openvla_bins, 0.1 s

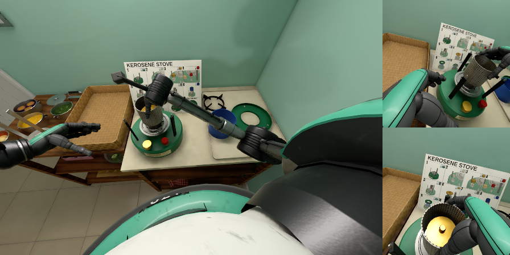R -177 -87 524, -45 50 75, 4 -82 57, 94, tips 6 0 125, 29 110 122, 1 108 126, -13 118 115, -29 115 94. L -342 38 441, 79 23 56, 24 74 -64, 96, tips 15 12 123, 21 -106 124, 4 -106 125, -13 -107 122, -28 -104 102. Base. Head -20 54. Camera 628, 1 -57 -82

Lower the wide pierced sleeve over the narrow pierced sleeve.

128 132 134 128 128 128 210 128 128 128 128 128 128 128 128 128 128 128 128 128 128 128 128 128 128 128 128 128 255 128 128 128 128 128 128 128 128 128 128 128 128 128 128 128 128 128 128 128 128
